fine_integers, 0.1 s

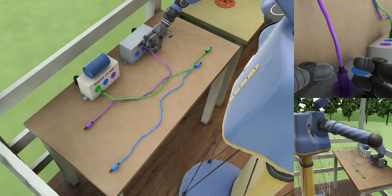R 700 -393 62, 28 73 -63, 34 53 77, 28, tips 0 -26 158, 15 24 160, -15 25 160. Base. Camera 240 773 1274, 22 -55 -81, -93 -37 0
69998,-39271,6201,6721,26552,13032,2830,0,-2620,15820,1517,2440,16002,-1517,2480,15994,0,0,0

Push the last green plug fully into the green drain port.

67932,-40922,7621,7009,26514,12958,2857,0,-2694,15838,1517,2501,15954,-1517,2460,15981,-1,-2,2
